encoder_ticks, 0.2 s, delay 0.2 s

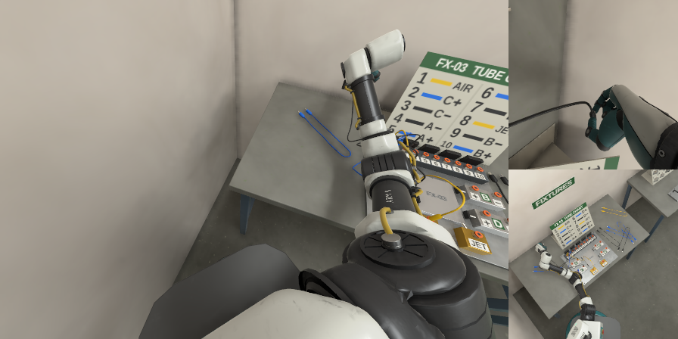R joints 44 56 80 9 -73 -22, 504 -732 180, -14 -78 -62, 98 -18 0, 2, tips 18 35 106, 19 58 108, 6 45 63, -10 43 56, -22 42 51. Torso joints 208. Base. Head -27 48. Camera 142 -41 487, 46 -30 -84, -45 -89 7
2546,2687,2956,2154,1220,1793,2,18,35,106,19,58,108,6,45,63,-10,43,56,-22,42,51,208,0,0,2048,1742,2594

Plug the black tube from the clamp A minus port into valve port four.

2546,2687,2956,2154,1221,1793,0,18,41,104,20,52,104,6,45,63,-10,43,56,-21,41,51,208,1,1,2044,1742,2594
